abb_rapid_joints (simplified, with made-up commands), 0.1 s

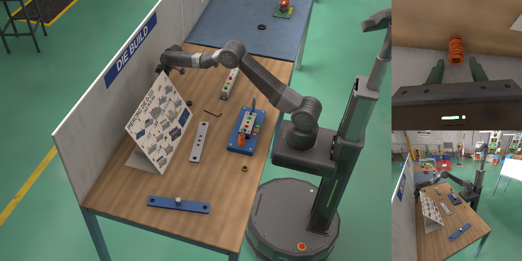R joints 7 67 35 12 54 -27, 861 -124 72, 43 11 -90, -26 97 0, 50. Torso joints 475. Base. Camera 82 1444 1493, 24 -65 -72, -95 -32 -2
MoveAbsJ [6.8,67.0,34.8,11.6,54.0,-26.5], v10, fine, tool0;
g_MoveTo 49.9;
Set_torso [474.9];
Set_base [0.0,0.0,0.0];

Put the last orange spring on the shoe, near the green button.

MoveAbsJ [6.9,67.8,35.3,11.8,52.6,-27.0], v100, fine, tool0;
Set_base [0.1,-0.1,0.0];
